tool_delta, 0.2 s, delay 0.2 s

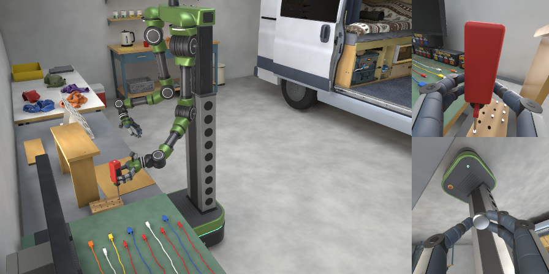R -479 973 2086, 57 82 2, 15 -13 98, 20, tips 0 -20 145, 12 18 145, -12 17 145. L -440 861 1356, -59 9 -81, -81 0 59, 35, tips 0 24 144, 12 -27 146, -12 -27 146. Base. Camera 1045, 0 43 90, 100 1 0

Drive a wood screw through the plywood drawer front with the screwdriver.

R500500500500500500485t500540476i500466481m500466480 L496501501500500500485t500460478i500539482m500539482 B500500500
